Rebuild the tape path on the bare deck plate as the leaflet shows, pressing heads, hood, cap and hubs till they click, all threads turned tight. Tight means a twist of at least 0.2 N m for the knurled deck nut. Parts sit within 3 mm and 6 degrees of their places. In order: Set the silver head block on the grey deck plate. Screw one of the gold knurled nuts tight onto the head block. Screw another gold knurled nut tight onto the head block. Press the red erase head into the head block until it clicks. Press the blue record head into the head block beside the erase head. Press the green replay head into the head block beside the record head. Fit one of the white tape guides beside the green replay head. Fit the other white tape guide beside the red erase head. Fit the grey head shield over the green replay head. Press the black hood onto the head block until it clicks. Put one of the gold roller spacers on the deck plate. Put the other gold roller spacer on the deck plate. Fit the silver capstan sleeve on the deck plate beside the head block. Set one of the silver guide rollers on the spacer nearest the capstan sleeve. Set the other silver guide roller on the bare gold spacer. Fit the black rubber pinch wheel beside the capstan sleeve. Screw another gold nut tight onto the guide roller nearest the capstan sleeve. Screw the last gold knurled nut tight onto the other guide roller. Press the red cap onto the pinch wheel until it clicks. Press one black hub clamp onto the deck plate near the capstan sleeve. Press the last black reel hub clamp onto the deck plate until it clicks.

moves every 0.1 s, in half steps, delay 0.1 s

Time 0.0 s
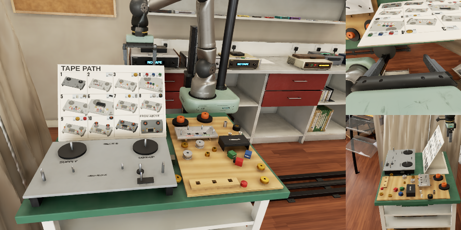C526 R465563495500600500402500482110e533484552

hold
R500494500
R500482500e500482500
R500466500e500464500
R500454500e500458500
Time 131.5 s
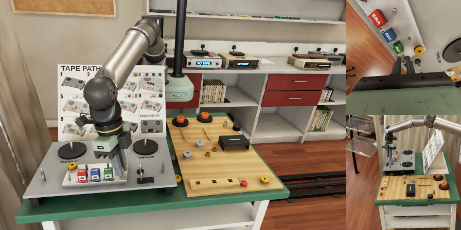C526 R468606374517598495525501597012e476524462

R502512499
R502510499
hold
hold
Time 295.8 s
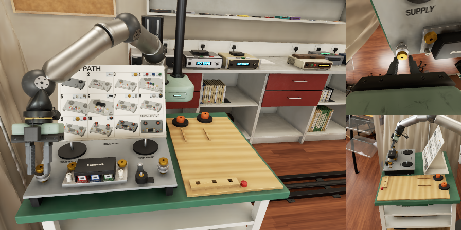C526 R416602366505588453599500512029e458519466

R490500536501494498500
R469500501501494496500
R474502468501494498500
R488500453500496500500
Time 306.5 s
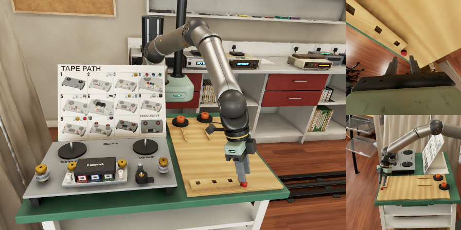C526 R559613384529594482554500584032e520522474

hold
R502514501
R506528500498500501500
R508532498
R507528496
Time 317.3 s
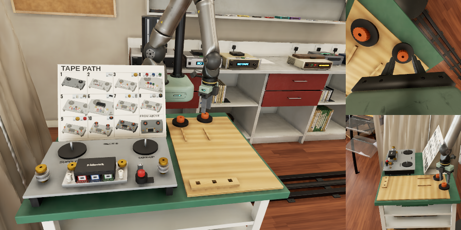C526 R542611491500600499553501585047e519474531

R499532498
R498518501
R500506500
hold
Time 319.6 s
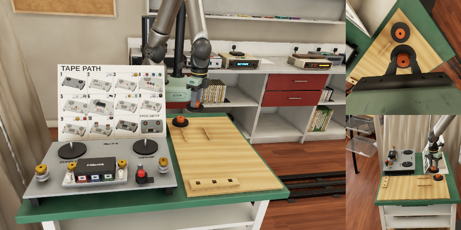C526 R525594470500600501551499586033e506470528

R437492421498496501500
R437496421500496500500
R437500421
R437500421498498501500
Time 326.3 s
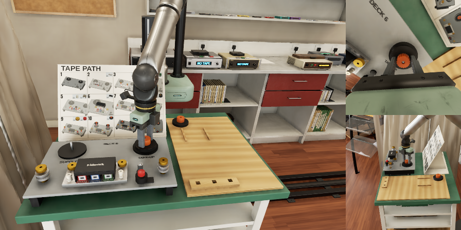C526 R480607414500600500545500590040e498494484

R501448504
R504452507501500502500
R517462530501498504500
R532474559501498504500
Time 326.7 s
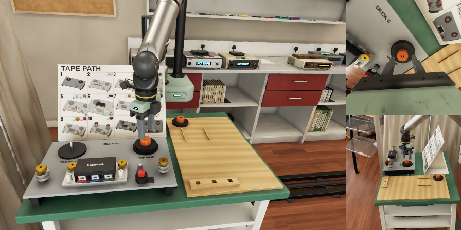C526 R480597415500600500544500590047e498489489

R542486577502496506500
R545496582504496507500
R547500586504496507500
R547500586504496507500
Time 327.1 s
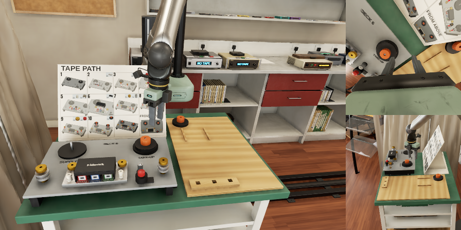C526 R489594431496600501542501591047e502480501

R547502586504496507500
R547504586504496507500
R547506586504496505500
R546510584502496506500
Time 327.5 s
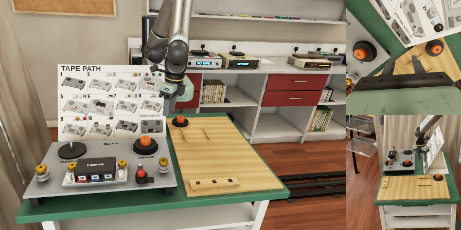C526 R501594453490599503539501592047e506473518

R546520584504496507500
R544528583504498507500
R538538572504498505500
R531544562503498503500
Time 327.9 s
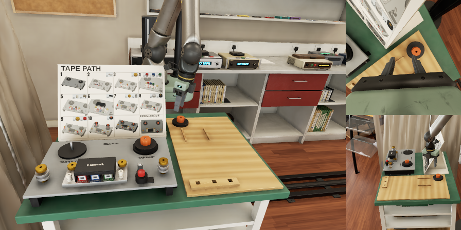C526 R510598469485599505537501593047e509472525

R516544539
R503536518501498502500
R499520504
R501506502
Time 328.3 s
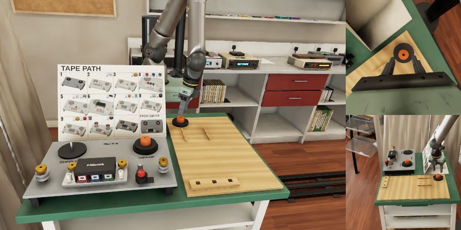C526 R513607478483598506535501594047e515474524

hold
hold
R498512499499500498500
R496524499501500498500
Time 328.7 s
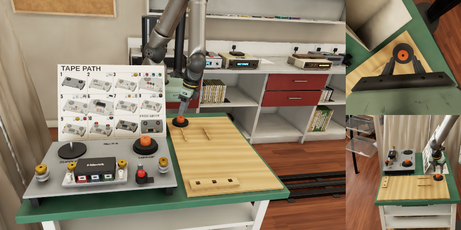C526 R514608479483598506535501594047e515475523

R494530500
R496532501
R494528502
R496522501
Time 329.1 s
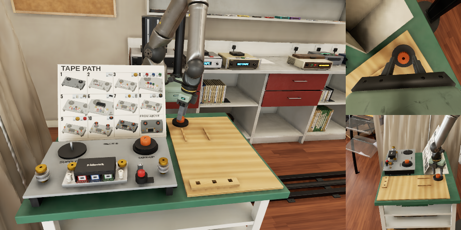C526 R512614479484598506535500594047e518478519

R498512501
hold
hold
R500500500499500498475
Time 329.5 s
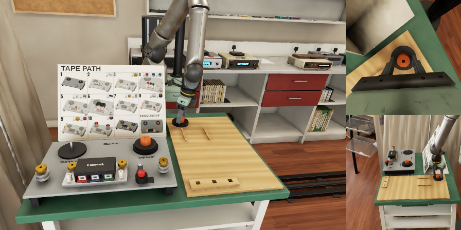C526 R512618479484598506535500594047e519479517

hold
hold
hold
hold
hold
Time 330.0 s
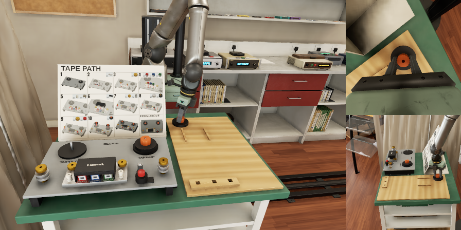C526 R512618479484599506535500594033e519479517

R500484500
R500464500
R500452500
R498444499
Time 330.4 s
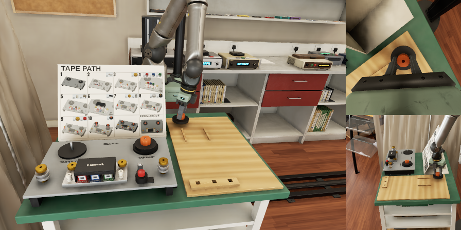C526 R512612479485599506535500594033e517477520

R495430489
R492416479
R490408472
R486404467
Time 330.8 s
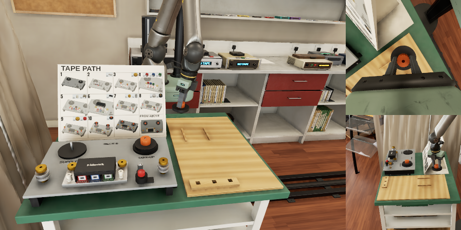C526 R511595476485599506535500594033e507470529

R478406461
R472412456
R459422447501498502500
R447434441
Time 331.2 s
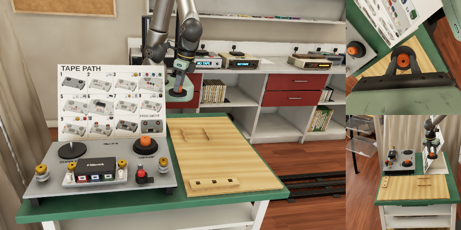C526 R505575466485599506535500594033e495465534

R435452436500498500500
R428468434
R421480432499498502500
R419490432499496502500
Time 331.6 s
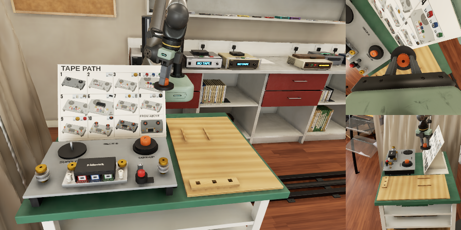C526 R488565450484599506533500594033e494467528

R417496433500496500500
R417498433
R417500433498498501500
R418500435498496501500
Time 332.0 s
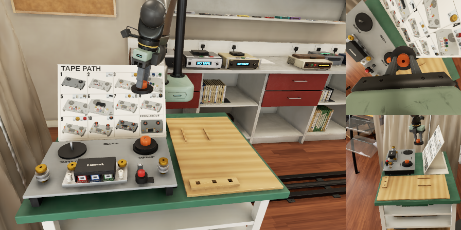C526 R469564435484599506531499595033e496472513

R418500435
R417500433499498502500
R417500433499498502500
R418500435500496500500
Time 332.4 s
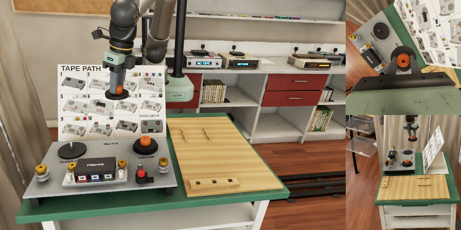C526 R451564420483598505529500596033e492480497

R418506435
R417512437498498501500
R418524443498496501500
R421540453
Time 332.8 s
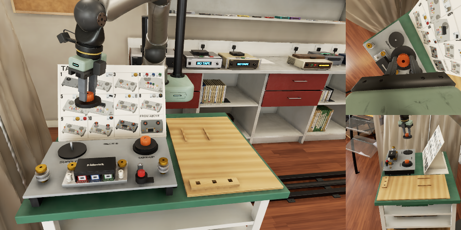C526 R434566407483598505527500596033e485489486

R438566473
R458586494498498501500
R475592507
R483590513
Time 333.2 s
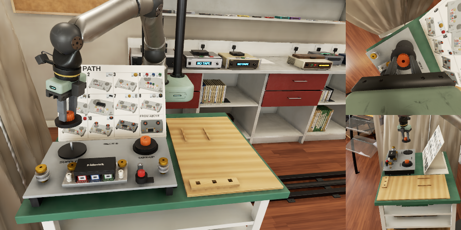C526 R422582403483598505525500597033e476499476

R493572511
R498548507
R501524502
hold
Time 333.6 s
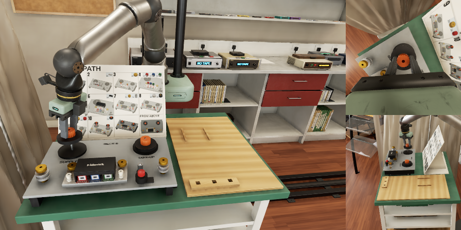C526 R420596405483598504525500597033e475504472

hold
hold
R500502500
R502506499
R502510499
